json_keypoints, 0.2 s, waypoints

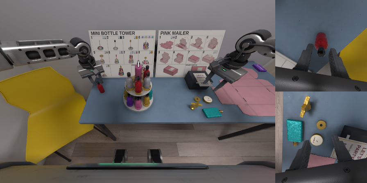R 418 -368 142, 0 0 -100, 89 45 0, 46. L 488 234 91, 0 0 -100, -46 89 0, 35. Base. Head 0 53. Camera 114 0 488, 61 0 -80, 0 -100 0
{"right": {"points": [418.8, -368.3, 261.9, 389.2, -383.0, 141.9, 447.6, -353.2, 141.8]}, "left": {"points": [487.5, 234.2, 210.5, 475.1, 258.7, 90.5, 500.1, 210.1, 90.5]}, "base": [0.0, 0.0, 0.000], "head": [-0.002, 0.919]}

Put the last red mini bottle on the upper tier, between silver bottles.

{"right": {"points": [419.0, -368.1, 262.2, 389.4, -382.7, 142.2, 447.8, -353.0, 142.1]}, "left": {"points": [487.9, 234.5, 225.5, 481.0, 247.5, 105.5, 494.2, 221.3, 105.5]}}
